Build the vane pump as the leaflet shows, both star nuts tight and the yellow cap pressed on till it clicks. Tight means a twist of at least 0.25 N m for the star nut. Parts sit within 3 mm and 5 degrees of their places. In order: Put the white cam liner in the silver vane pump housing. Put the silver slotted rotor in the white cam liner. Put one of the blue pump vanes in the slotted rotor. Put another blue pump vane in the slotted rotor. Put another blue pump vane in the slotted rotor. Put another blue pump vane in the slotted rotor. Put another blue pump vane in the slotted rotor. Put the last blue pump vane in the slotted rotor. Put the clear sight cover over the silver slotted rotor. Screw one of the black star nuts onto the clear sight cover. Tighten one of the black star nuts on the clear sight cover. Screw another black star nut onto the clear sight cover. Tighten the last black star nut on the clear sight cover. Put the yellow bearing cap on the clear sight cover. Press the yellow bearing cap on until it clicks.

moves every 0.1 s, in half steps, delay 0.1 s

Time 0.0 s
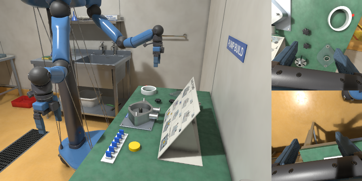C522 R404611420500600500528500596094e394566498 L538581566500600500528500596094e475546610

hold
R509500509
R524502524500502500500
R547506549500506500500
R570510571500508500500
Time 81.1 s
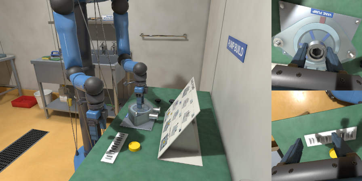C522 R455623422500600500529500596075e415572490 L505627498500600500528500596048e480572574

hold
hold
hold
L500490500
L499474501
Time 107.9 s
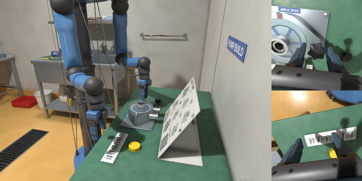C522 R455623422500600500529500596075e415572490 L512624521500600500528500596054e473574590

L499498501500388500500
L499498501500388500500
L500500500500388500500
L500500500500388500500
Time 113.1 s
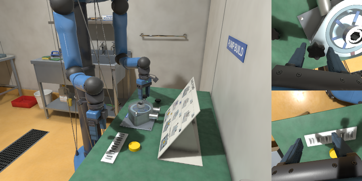C522 R455623422500600500529500596075e415572490 L512624521500600500425500434054e473574590

L500500500500454500500
L500500500500408500500
L500500500500392500500
L500500500499392499500
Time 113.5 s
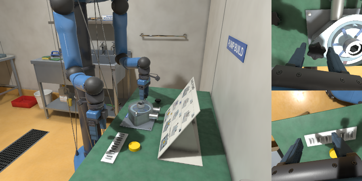C522 R455623422500600500529500596075e415572490 L512624521500600500462500408054e473574590

L500498500499392499500
L499498501500390500500
L499500501499390501500
L500500500500392500500
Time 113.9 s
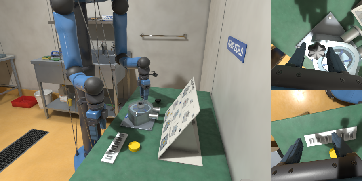C522 R455623422500600500529500596075e415572490 L512624521500600500552500415054e473574591

L500500500500392500500
L500500500500390500500
L500500500500390500500
L500500500500392500500
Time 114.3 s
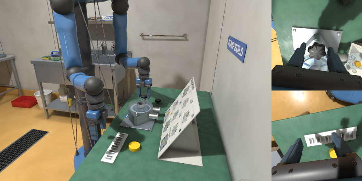C522 R455623422500600500529500596075e415572490 L512624521500600500596500472054e473574591

L500498500499392501500
L500498500499392501500
L500500500500390500500
L500500500500390500500
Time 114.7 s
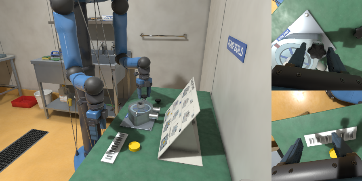C522 R455623422500600500529500596075e415572490 L512624521500600500585500552054e473574590

L500500500500392500500
L500500500500392500500
L500500500500390500500
L500498500500398500460
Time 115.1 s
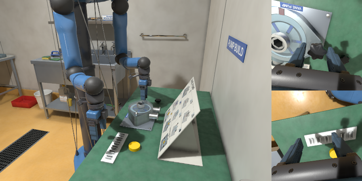C522 R455623422500600500529500596075e415572490 L512624521500600500508500600054e473574590

L500498500500438500460
L500500500500480500460
hold
L500500500499500499460
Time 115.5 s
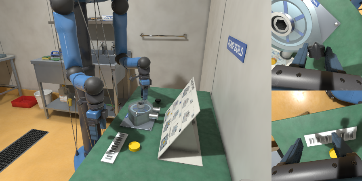C522 R455623422500600500528500596075e415572490 L512624521500600501480499598044e473574590

L500500500499500499490
L500500500499508501490
L500500500499548501490
L500500500499590499500
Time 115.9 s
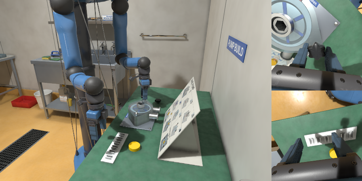C522 R455623422500600500529500596075e415572490 L512624521500600500487500599044e473574590

L499500499499608499500
L499500499500610500500
L499500499500610500500
L499500499500610500500
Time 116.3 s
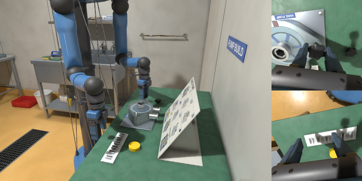C522 R455623422500600500528500596075e415572490 L512624521500600500563500577044e473574590

L499500499500612500500
L499500499500612500500
L499500499500610500500
L499500499500610500500
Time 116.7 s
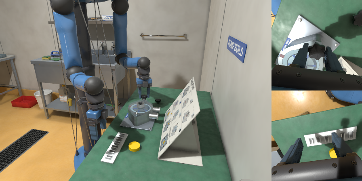C522 R455623422500600500528500596075e415572490 L512624521500600500600500493044e473574591

L499500499500612500500
L499500499500612500500
L499500499500610500500
L499500499500610500500
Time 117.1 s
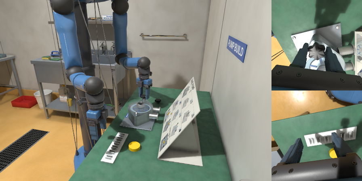C522 R455623422500600500529500596075e415572490 L512624521500600500568500427044e473574591

L499500499501612499500
L499500499501612499500
L499500499500612500500
L499500499501604499500
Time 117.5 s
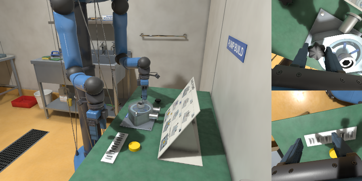C522 R455623422500600500529500596075e415572490 L512624521500600499479499402044e473574591

L499500499501570499500
L499500499501532499500
L499500499501510499500
hold
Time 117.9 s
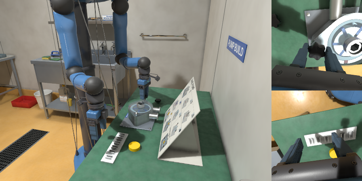C522 R455623422500600500528500596075e415572490 L512624521500600499448499414044e473574591

hold
L499500499501526499500
L499500499501546499500
L499500499501534499500
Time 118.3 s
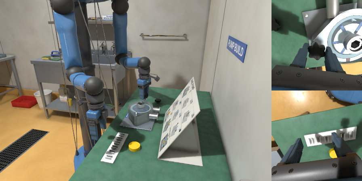C522 R455623422500600500528500596075e415572490 L512624521500600499438499422044e473574591

hold
hold
L499500499501504499510
hold
hold
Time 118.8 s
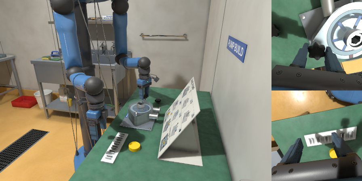C522 R455623422500600500528500596075e415572490 L512624521500600500431500427044e473574590

hold
L500496500
L500484503
L502472504500498500500
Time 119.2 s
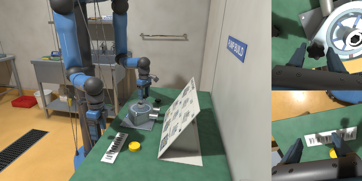C522 R455623422500600500529500596075e415572490 L512624521500600500430500428054e473574590

L506472508500488500500
L515476514500474500503
L528484529500446500500
L540492539500418500500
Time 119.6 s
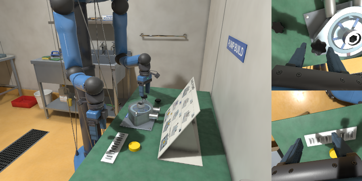C522 R455623422500600500529500596075e415572490 L514618523500600500438500422054e473574590

L541498541500406500500
L537502540500404500500
L534508537500404500500
L534510534500404500500
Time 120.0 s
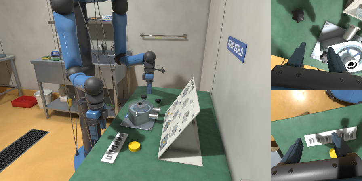C522 R455623422500600500528500596075e415572490 L522618531500600500501500400057e471574591

L532512533500404500500
L531514531500404500500
L529518530501404499500
L528522529501404499500
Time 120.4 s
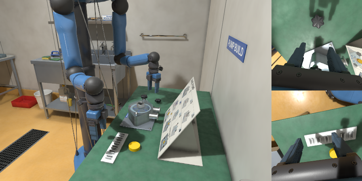C522 R455623422500600500529500596075e415572490 L530620539500600499569500427057e470573591

L529526527500404500500
L528532526500404500500
L524542525500404500500
L519550520500406500500
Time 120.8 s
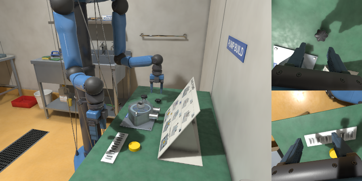C522 R455623422500600500529500596075e415572490 L536626545500600500600500493057e471574590

L513546512500426500500
L507538507500450500500
L502522504501474499500
L500506500
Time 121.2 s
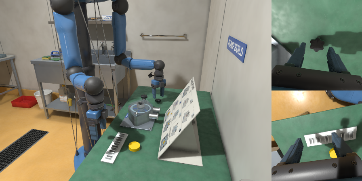C522 R455623422500600500529500596075e415572490 L539637548500600500588500548057e471574590

L499500499500500500500
hold
L500502500
L500512500
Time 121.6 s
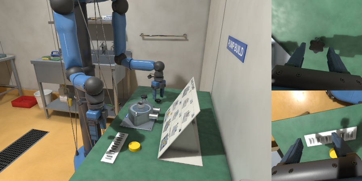C522 R455623422500600500529500596075e415572490 L539638548500600500586500551057e471574590

L500524500500502500500
L500530500
L500528500500500500460
L500518500499500499460
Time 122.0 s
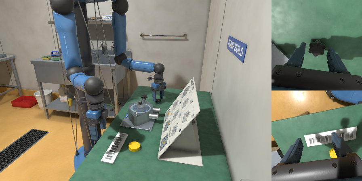C522 R455623422500600500529500596075e415572490 L539642548500600500587500550057e472574589

L500506500499500499460
L500500500500500500460
L500500500500500500490
L500500500500500500490
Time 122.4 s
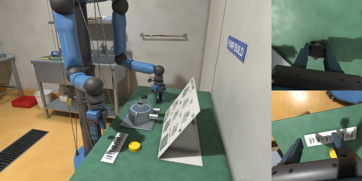C522 R455623422500600500529500596075e415572490 L539645548500600500586500550039e472574589

L500500500500500500490
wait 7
L499480499500496500500
L496456496500486500500
L491428483500466500500
L483410468500446500500
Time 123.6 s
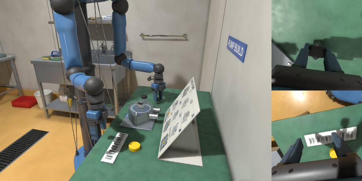C522 R455623422500600500529500596075e415572490 L539640548501600500584500554039e471574590

L471412446500430503500
L462422429500418503500
L457440422500414500500
L454458420499412501500
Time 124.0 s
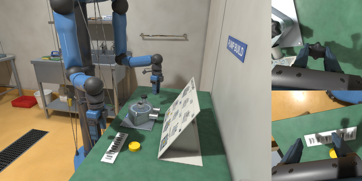C522 R455623422500600500529500596075e415572490 L533621537500600500547500589039e473574589

L454470417499412501500
L454480417499412501500
L453486416499410501500
L451490411499410501500
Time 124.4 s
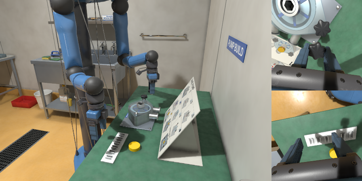C522 R455623422500600500529500596075e415572490 L523614519500600500481500598039e478573582

L450496410500410500500
L448502406499408499500
L444506402497408500500
L442512400499416501500
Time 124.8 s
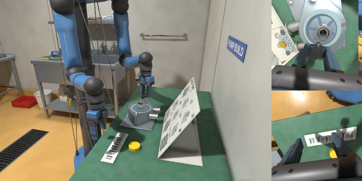C522 R455623422500600500529500596075e415572490 L512613499501600501423500563039e482572571

L444518402499426501500
L454520420497444500500
L470520447497466500500
L485516472500484500500
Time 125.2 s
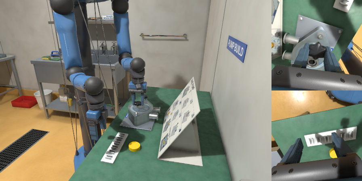C522 R455623422500600500529500596075e415572490 L500617479500600500401500513039e482568556

L494506489500494500500
hold
hold
L501500501
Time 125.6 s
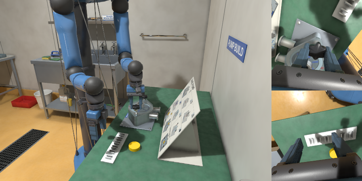C522 R455623422500600500528500596075e415572490 L498619475500600500400500505039e482567553

L501504501
L501508499
L500512500
L500510500
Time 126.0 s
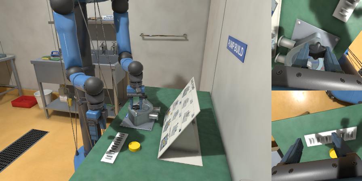C522 R455623422500600500529500596075e415572490 L498620475500600500400500505039e482567553

L500508500
L500508500
L500508500
L500508500
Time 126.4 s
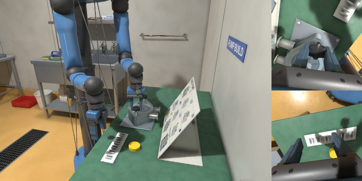C522 R455623422500600500528500596075e415572490 L499622475500600500400500505039e482566553

hold
hold
L499502499500550500500
L499502499500598500500
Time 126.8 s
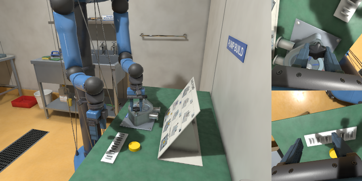C522 R455623422500600500528500596075e415572490 L499623475500600500400500505039e482567553

L499502499500614500500
L499502499500616500500
L499502499500616500500
L499502499500616500500
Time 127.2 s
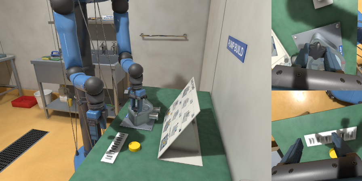C522 R455623422500600500528500596075e415572490 L499623475500600500443500582039e482567553

L499502499500616500500
L499502499500616500500
L499502499500616500500
L499502499500614500500
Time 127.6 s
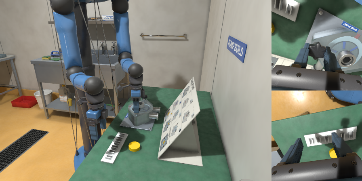C522 R455623422500600500528500596075e415572490 L499623475500600500516500599039e482567553

L499502499500614500500
L499502499500616500500
L500502500500616500500
L500502500500616500500
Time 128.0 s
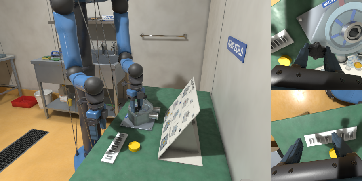C522 R455623422500600500529500596075e415572490 L499623475500600500586500551039e482567553

L500502500500616500500
L500502500500618500500
L500502500500616500500
L500502500500616500500
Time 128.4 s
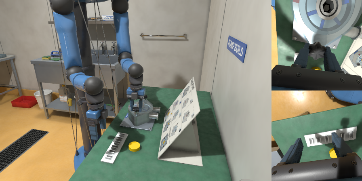C522 R455623422500600500529500596075e415572490 L499623475500600500594500466039e482567553

L500502500500616500500
L500502500499616499500
L500502500499616499500
L500502500500616500500
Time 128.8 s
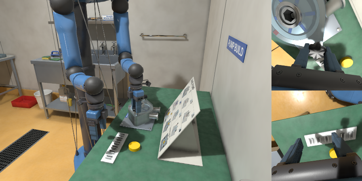C522 R455623422500600500529500596075e415572490 L498623475500600500534500406039e482567553

L500502500499616499500
L500502500499616499500
L501502499499616499500
L501502499500610500515
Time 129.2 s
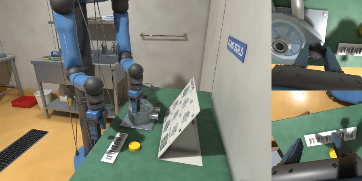C522 R455623422500600500528500596075e415572490 L498623475500600500441500420039e482567553

L501502499499572499500
L501502499499534499500
hold
hold
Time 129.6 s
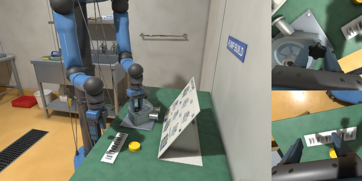C522 R455623422500600500529500596075e415572490 L499623475500600500411500454046e482567553

hold
L499498501
hold
hold
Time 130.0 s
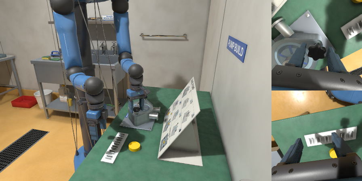C522 R455623422500600500529500596075e415572490 L499623475500600500411500454054e482567553

hold
L500500500500452500500
L500500500500404500500
L500500500500390500500
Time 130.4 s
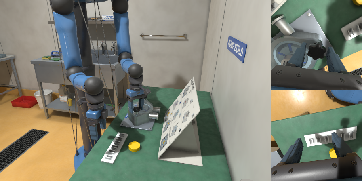C522 R455623422500600500529500596075e415572490 L499623475500600500419500441054e482567553

L500500500500388500500
L500500500500388500500
L500498500500388500500
L500498500500388500500
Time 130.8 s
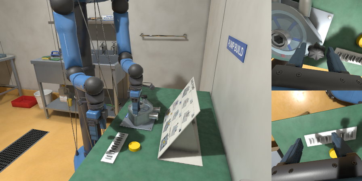C522 R455623422500600500529500596075e415572490 L499623475500600500491500400054e482567553

L500500500500388500500
L500500500500388500500
L500500500500388500500
L499500501500388500500
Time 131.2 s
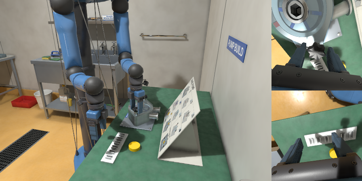C522 R455623422500600500529500596075e415572490 L499623475500600500570500428054e482567553

L499498501500388500500
L500498500500388500500
L500500500499388499500
L500500500499388499500
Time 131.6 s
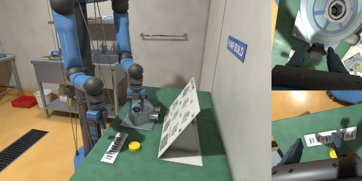C522 R455623422500600500529500596075e415572490 L499623475500600500600500506054e482567553

L500500500499386501500
L500500500499386501500
L500500500500388500500
L500500500500388500500
